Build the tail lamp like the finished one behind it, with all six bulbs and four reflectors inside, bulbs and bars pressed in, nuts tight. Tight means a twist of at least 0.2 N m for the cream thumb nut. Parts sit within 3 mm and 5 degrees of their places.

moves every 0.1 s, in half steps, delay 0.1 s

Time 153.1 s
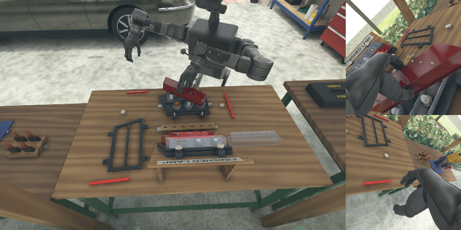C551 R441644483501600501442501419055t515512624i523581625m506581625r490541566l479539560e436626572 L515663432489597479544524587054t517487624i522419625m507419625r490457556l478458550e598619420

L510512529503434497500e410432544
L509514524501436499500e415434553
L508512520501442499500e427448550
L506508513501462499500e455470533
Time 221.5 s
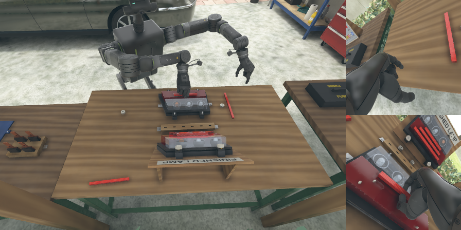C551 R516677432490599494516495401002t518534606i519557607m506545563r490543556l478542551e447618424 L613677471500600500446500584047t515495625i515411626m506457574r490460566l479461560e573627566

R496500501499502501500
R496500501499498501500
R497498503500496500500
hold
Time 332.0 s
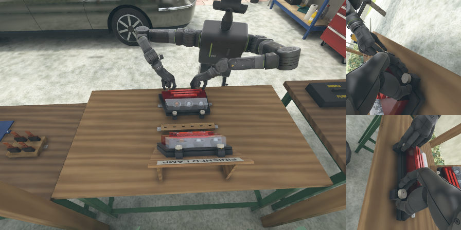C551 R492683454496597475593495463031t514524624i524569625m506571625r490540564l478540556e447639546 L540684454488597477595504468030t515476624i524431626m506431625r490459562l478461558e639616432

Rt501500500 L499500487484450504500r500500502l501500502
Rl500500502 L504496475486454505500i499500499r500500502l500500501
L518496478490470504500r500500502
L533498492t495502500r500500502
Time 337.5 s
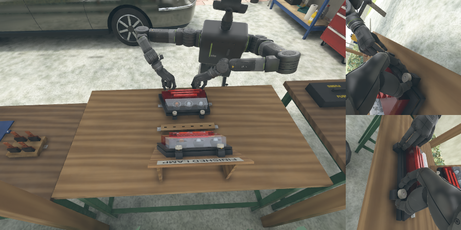C551 R492683454496597475593495463030t515524624i524569625m506570625r490540566l479539560e447639546 L540684453487597480593505464016t521469624i524435626m506441625r490457556l478458551e641619431

Lt500501500i501498500m500498500
Lt499501500i500498500
Lt499503500i500496500m500496500
Lt497506500i499496500m500491500r500501504l500500503
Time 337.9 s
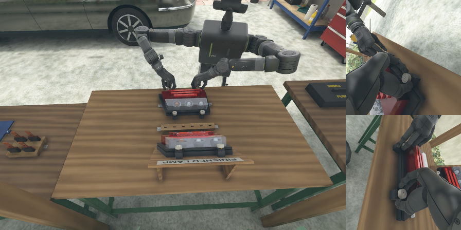C551 R492683454496597475593495463030t515524624i524569625m506570625r490540566l479539560e447639546 L540684454487597480593505463022t520472624i524432626m506438625r490457556l478458551e641619431

Lt496505500i499498499m500490500l501502505
Lt496502500m500494500r500502507l501503506
Lm500499500r500501504l500501503
L501498501500486500500r500500504l500500502
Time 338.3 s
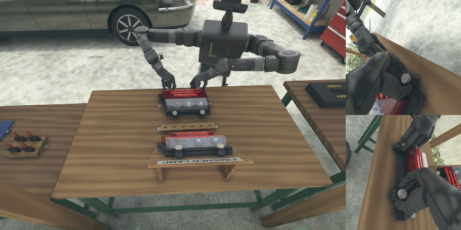C551 R492683454496597475593495463030t515524624i524569625m506570625r490540566l479539560e447639546 L540684454487597480593505463031t516476624i523430625m506430625r490459562l478460556e641620431

L501498501500464500500t499500500r500500502l500500502
L501498504499442499500i500501500r500500502
L498498504499426501500r500500502
L497498506499418501500r500500502l501500501
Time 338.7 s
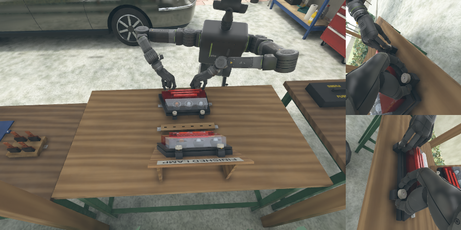C551 R492683454496597475593495463030t515524624i524569625m506570625r490540566l479539560e447639546 L540684454495597476600504497030t515476624i523431625m506431625r490459565l478460558e636618432

L497496503500416503500
L498496504499438501500
Ll500501501
L503498500500492500500
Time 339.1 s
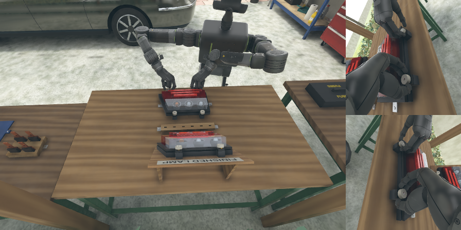C551 R492683454496597475593495463030t515524624i524569625m506570625r490540566l479539560e447639546 L539684455504597476593506537030t515476624i523431625m506431625r490459566l479461559e625619432

hold
hold
Lt500497500i500503500m500503500
Lt500496500i500504500m500504500
hold
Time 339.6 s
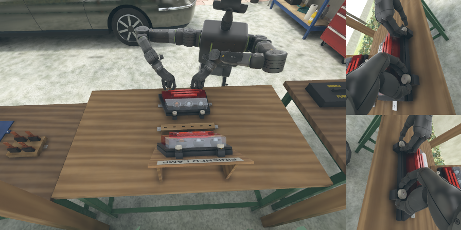C551 R492683454496597475593495463030t515524624i524569625m506570625r490540566l479539560e447639546 L540684454504597476592505538028t515475624i523432625m506432625r490459566l479461560e625619432

L503498503t500496500i500504500m500504500
Lt500499500i500504500m500504500
Lt500502500i500504500
Rm501498500 Lt500499500i500501500m501500500
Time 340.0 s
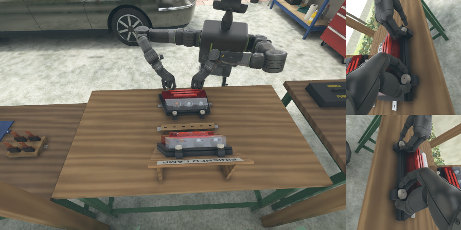C551 R492683454496597475593495463030t515524624i524569625m506570625r490540566l479539560e447639546 L540684454504597476592505538022t515473624i524437626m506437625r490459566l479461560e625619432

Lt501483495i499507497m500506497r500500498l500499498
Lt503469489i498514495m499513494r500500497l501500497
Lt504463483i497518493m499517492
Rm499499500 Lt504465484i497518493r500500497l501499497
Lt504465484i497519493m500517492r500500497l501499497
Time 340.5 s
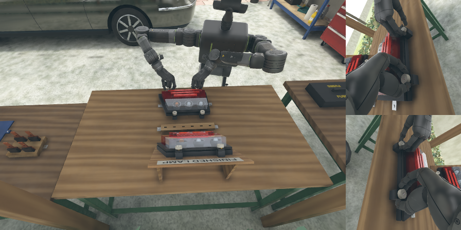C551 R492683454496597475593495463030t515524624i524569625m507570626r490540566l479539560e447639546 L540684454504597476592505538016t515469624i523438625m506438624r490459563l479461557e625619432

L500498500500506500500
L503498500500526500500r500500497l500500498e521498500
L503498500500544500500l500500498
Rm500499499 L504498502499554501500
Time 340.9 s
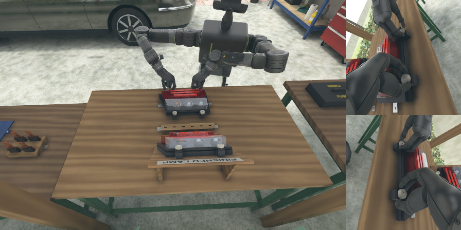C551 R492683454496597475593495463030t515524624i524569625m506570626r490540566l479539560e447639546 L540684454501597476597505524016t518469624i524438625m506439624r490459559l479460554e630619432

L504500502500556500500r500499497l500499498
L504500502500558500500
L504500502500558500500t497465484e532488503
L504500502500558500500t494466484i497520492m499515493r499499499l500499499
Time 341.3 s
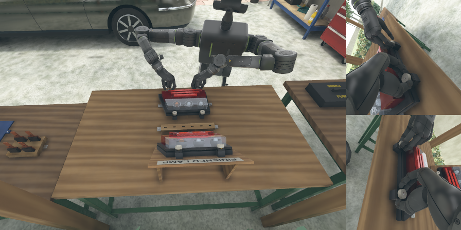C551 R492683454496597475593495463030t515524624i524569625m506570625r490540566l479539560e447639546 L540684454492597477599505486014t524468623i523437626m506440624r490459557l479459552e638618431

L504500502501552501500
L501500501500532503500t490467484i498521491r499499499
hold
Lt487467484m499513493r500499499
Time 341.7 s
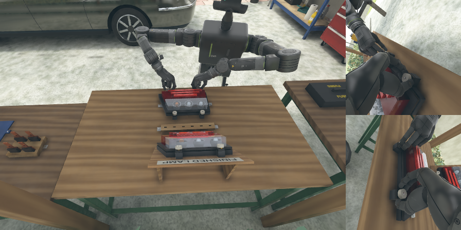C551 R492683454496597475593495463030t515524624i524569625m506570625r490540566l479539560e447639546 L540684453486597480593505463013t526467623i524437625m506441625r490458556l478458551e641618432

hold
Lt491469486i497518493m499512493
Lt494486496i498508498m500505498
L501500501t501500500i500499500m501500500
Lt500501500m501499500
Lt500502500i500499500m501498500
